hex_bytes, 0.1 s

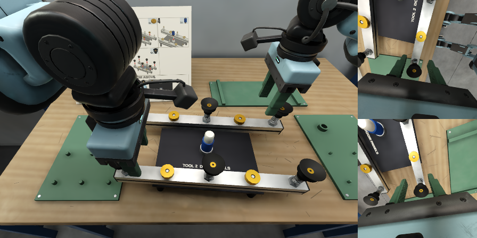R 212 276 289, 0 100 0, 7 0 100, 52. L -75 276 148, 0 100 0, -7 0 -100, 52. Base. Head 0 50. Camera 1284, 0 76 65, 100 0 0

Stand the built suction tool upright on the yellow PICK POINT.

7FF8058D38008008008767FF7FD8D2800800800862800800800800800
